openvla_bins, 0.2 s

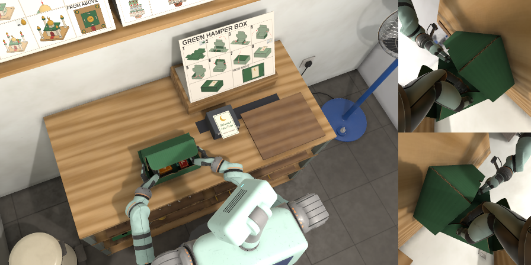R -25 58 1608, -41 -80 44, -91 35 -21, 0, tips 12 32 102, 17 41 104, 5 42 103. L -213 128 1567, -41 -80 44, -91 35 -21, 1, tips 12 -31 103, 18 -44 105, 7 -45 103. Base. Camera 1604, 6 -39 -92

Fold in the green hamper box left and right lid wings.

128 128 128 128 128 128 0 128 128 128 128 128 128 128 128 128 128 128 128 128 128 128 13 128 130 128 128 126 128 129 127 128 128 128 128
